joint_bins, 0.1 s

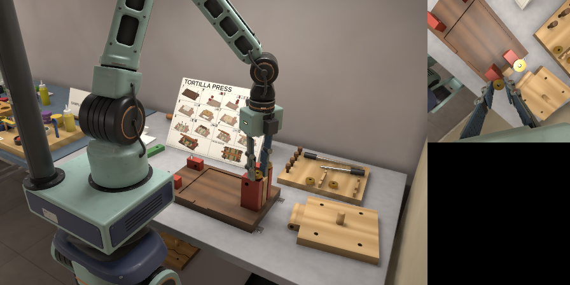R joints -7 21 -54 130 26 41 52, 297 -234 1009, 0 0 -100, 88 -47 0, 28. Torso joints 431. Base. Camera -441 -556 1500, 75 47 -45, 53 -85 0

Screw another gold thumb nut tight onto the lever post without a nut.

121 132 119 128 136 131 161 35 128 128 128 128
